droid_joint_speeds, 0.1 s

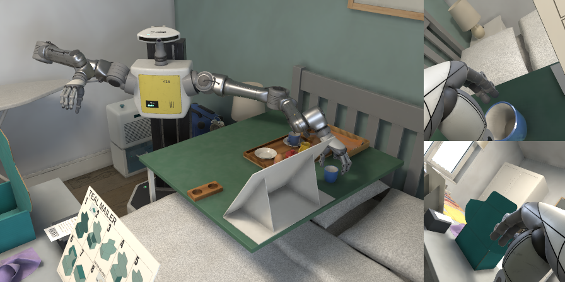R joints 144 109 -117 144 -128 61 -102, 497 -302 262, 58 -1 -81, 81 -2 58, 69, tips 12 8 134, 25 94 136, 7 93 135, -11 94 131. L joints 33 82 -26 69 53 -72 57, 584 822 60, 0 0 -100, -49 -87 0, 75, tips 11 -5 134, 26 -96 136, 7 -97 136, -11 -44 71. Torso joints 552. Base. Camera 2108 469 978, -88 -9 -47, -10 100 -1

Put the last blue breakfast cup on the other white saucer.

[0.00, 0.00, 0.00, 0.00, 0.00, 0.00, 0.00, 0.33, 0.000, 0.000, 0.000, 0.000, 0.000, 0.000, 0.000, 0.000, 0.000, 0.000, 0.000, 0.000, -0.09, -0.02, 0.02, 0.03, -0.04, 0.08, 0.06, 0.27, 0.000, 0.000, 0.000, 0.000, 0.000, 0.000, 0.000, 0.000, 0.000, 0.000, 0.000, 0.000, 0.000, 0.000, 0.000, 0.00]
